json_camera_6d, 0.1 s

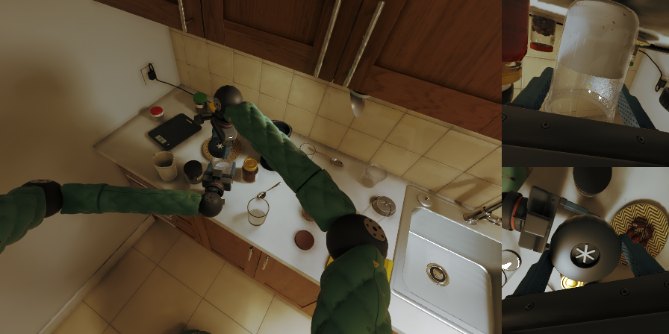R -115 -77 842, -23 58 78, -45 -77 45, 87. L -115 -12 940, 13 -69 71, -99 -14 4, 81. Base. Camera 832, 5 -60 -80
{"right": {"position": [-0.115, -0.077, 0.842], "rotation": [-0.863, 0.248, -0.441, -0.450, -0.773, 0.447], "gripper": 0.087}, "left": {"position": [-0.115, -0.012, 0.940], "rotation": [-0.071, 0.711, 0.699, -0.989, -0.140, 0.042], "gripper": 0.081}, "base": [0.000, 0.000, 0.000]}

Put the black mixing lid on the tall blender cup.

{"right": {"position": [-0.112, -0.070, 0.858], "rotation": [-0.782, 0.444, -0.438, -0.614, -0.667, 0.421], "gripper": 0.077}, "left": {"position": [-0.115, -0.012, 0.941], "rotation": [-0.075, 0.710, 0.700, -0.989, -0.142, 0.038], "gripper": 0.071}, "base": [0.000, 0.000, 0.000]}
